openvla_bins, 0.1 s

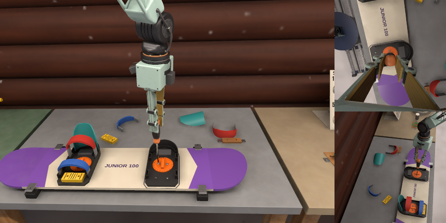R -40 42 854, -1 85 53, 35 -50 80, 32. Camera 717, -3 -86 -51

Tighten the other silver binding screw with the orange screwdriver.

128 128 128 128 124 126 25
